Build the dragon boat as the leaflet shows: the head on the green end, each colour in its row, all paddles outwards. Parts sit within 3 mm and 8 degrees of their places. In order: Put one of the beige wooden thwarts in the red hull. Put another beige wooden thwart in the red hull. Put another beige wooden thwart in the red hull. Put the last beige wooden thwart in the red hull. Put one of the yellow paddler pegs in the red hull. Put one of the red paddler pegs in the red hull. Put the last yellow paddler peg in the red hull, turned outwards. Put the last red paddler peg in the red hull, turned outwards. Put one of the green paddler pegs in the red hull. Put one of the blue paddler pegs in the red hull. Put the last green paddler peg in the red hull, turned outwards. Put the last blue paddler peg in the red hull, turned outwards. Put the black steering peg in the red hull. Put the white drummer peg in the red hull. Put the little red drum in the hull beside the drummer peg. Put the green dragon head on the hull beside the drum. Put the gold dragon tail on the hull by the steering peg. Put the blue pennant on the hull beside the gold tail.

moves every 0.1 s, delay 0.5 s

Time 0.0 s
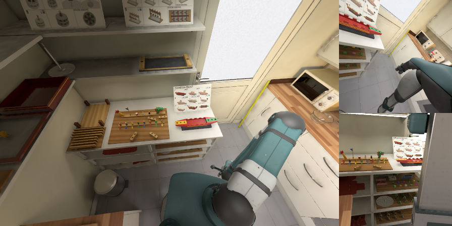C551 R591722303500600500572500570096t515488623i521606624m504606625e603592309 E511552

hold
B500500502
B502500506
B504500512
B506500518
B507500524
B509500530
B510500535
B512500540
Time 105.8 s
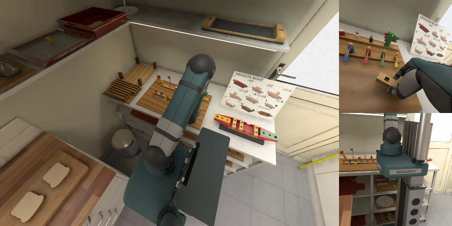C555 R540700382482594528583499556009t515530624i515565625m506545562e525564343 E435555

hold
hold
R499501500
R499503501500501501500
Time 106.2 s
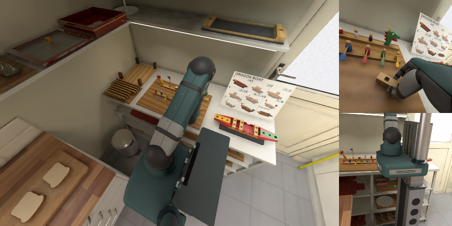C555 R541702382483594529583498556009t515530624i515565625m506545562e526566344 E435555

R499504501
R500503501
R500502500
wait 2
Rt500508498i501493498
Rt500503499i500498499
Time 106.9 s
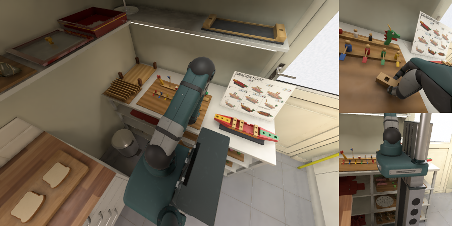C555 R541703383482594529583499556009t515530624i515565625m506545562e526568345 E435555

Rt500499500i500501500
Rt500496500i500503500
Rt500496500i500503500
hold
Rt500497500m500499504
Rm500498507
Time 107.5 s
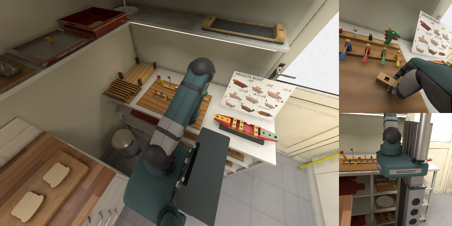C555 R541704383482594529583499556011t515530624i515566625m506545562e526568345 E435555

R500499500m500498507
R501493498500501500500i500501500m500500503
R502487496m500500502
R500483496m500500502
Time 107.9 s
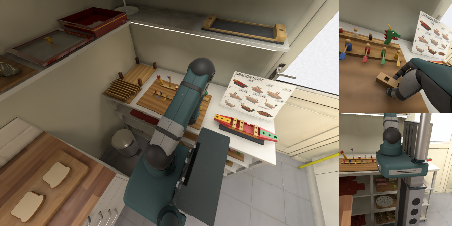C555 R541704383482594529583499556016t515526624i515569625m506544563e526568345 E435555

R498483497
R498489499m500500502
R500496500m500500502
hold
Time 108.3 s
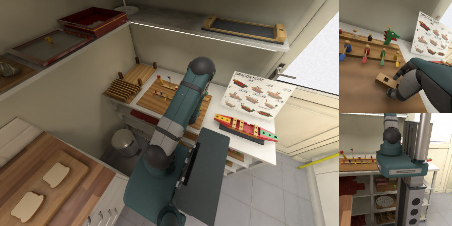C555 R541701382482594529584499555017t515525624i515570625m506543570e525565343 E435555

Rm500501502
R497499501499498500500t500492500i500506500
R485494507498493498500t500480500i500518500
R471489514498487496500t500470500i500528500m500501501
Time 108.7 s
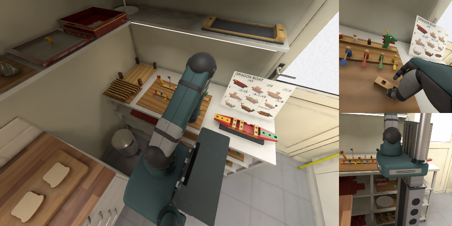C555 R541696381482594529584499555017t515525624i515570625m506542572e524560340 E435555

R460489519497482495500t500474500i500525500
R454491522497480495500t501485499
R452492524497479495500
R451493524497479495500
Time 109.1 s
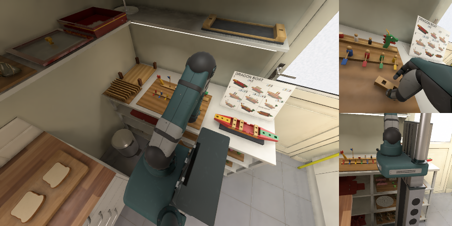C555 R538695382482595527581499559029t514517624i515578625m506543574e521559340 E435555

R450493524498479495500
R450493524498479495500
R450493524498480495500
R450493524499480495500
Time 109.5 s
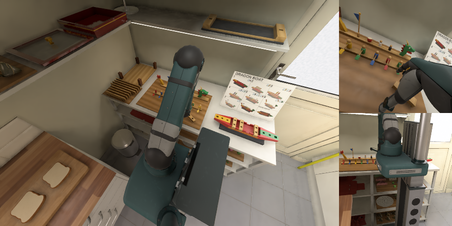C555 R521691391483597518561496579067t515491624i515602625m506544574e509555342 E435555

R450493523499480494500
R450493523499481494500
R449493523499482495500
R449493522499482495500
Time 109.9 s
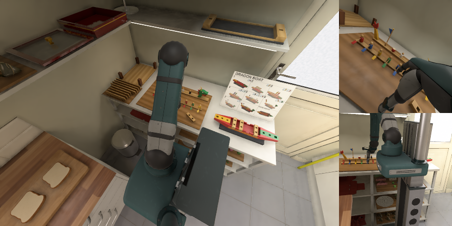C555 R501688401488599509533495594067t515491624i515602625m506544574e497553344 E435555

R450493522500482494500
R450493522501483494500
R450493521501483495500
R451493521500484495500
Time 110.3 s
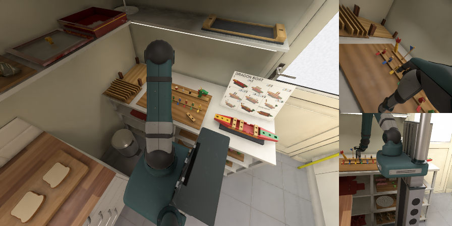C555 R480685411495600505505495600067t515491624i515602625m506544574e486553345 E435555

R451493521500484494500
R451493521501484494500
R454494520502486495500
R457494518502488496500
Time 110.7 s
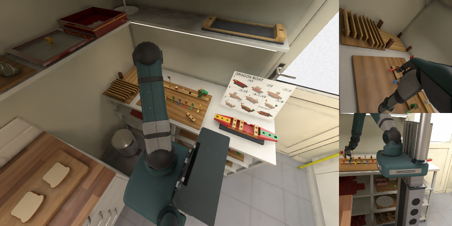C555 R460682420503600505478496597067t515491624i515602625m506544574e476555346 E435555

R464495515501490496500
R472496511501492497500
R481497507501494498500
R488498504501497499500
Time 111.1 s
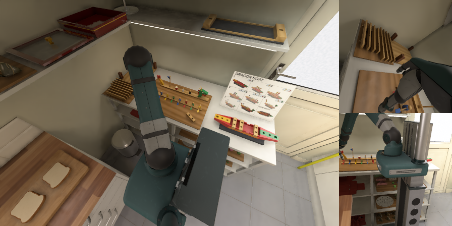C555 R440680430510599507456499590067t515491624i515602625m506544574e468560348 E435555

R494499502
hold
R499500500500500500500
hold
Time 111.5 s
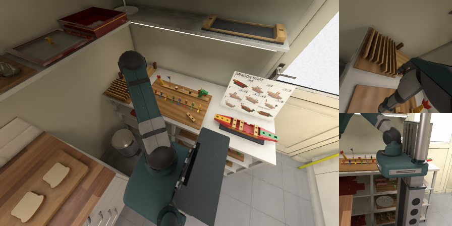C555 R428678435514599509444500583067t515491624i515602625m506544574e463564349 E435555

hold
hold
B496500500
B488500500
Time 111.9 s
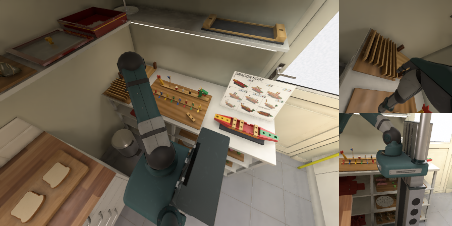C555 R427678436514598510443500582067t515491624i515602625m506544574e462565349 E435555

B480500500
B472500500
B464500499
B457500499
B450500499
